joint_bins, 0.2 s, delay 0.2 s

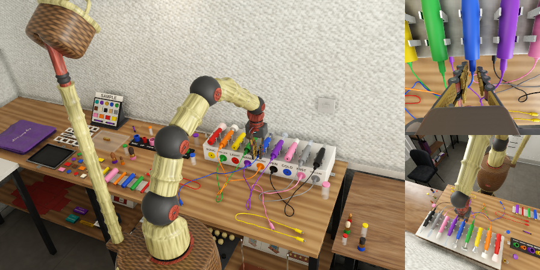R joints 8 29 29 74 1 48 -9, 695 -85 138, 2 0 -100, 2 -100 0, 19. Torso joints 246. Base. Camera -702 -671 1319, 70 44 -57, 46 -88 -11

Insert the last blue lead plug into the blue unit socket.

127 121 128 133 128 129 129 43 128 128 128 128
